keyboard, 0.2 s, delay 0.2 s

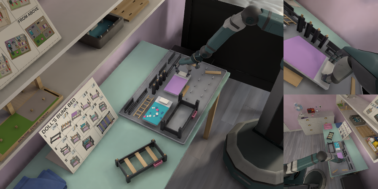R 248 1463 1469, -6 99 -9, -86 -1 51, 50, tips 15 15 124, 21 79 125, 5 81 124. Base. Camera 1508, -1 75 66, 100 1 0

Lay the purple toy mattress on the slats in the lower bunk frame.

> r29 x15
